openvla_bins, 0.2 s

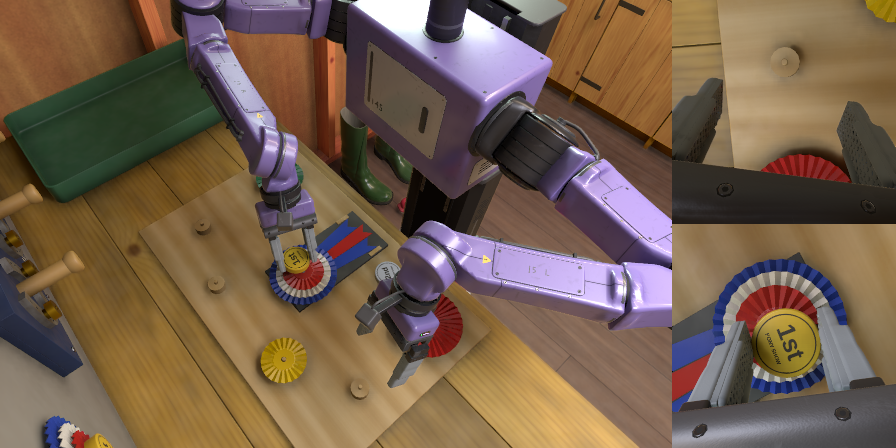R -73 63 874, 14 84 52, -93 29 -21, 50. L 72 201 742, -27 76 59, -44 -64 62, 89. Base. Camera 836, 0 -57 -82

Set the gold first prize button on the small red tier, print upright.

133 132 131 128 121 116 109 128 128 128 128 128 128 241 128 128 128
